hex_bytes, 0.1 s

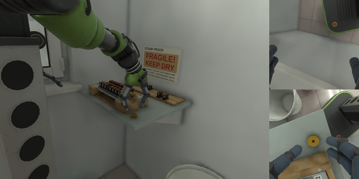R 10 255 569, -2 100 -1, -90 -3 -44, 43, tips 0 -30 145, 12 30 147, -12 30 147. L -419 257 695, 24 94 25, -65 34 -67, 126, tips 0 75 145, 12 -74 147, -12 -74 147. Base. Camera 309, 1 31 95, 100 -4 0

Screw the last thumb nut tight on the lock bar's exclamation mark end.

7F17FE873800800800B2480083380F8007C27FF8007C17FF800800800800800800000800800800800800800800800800800800800
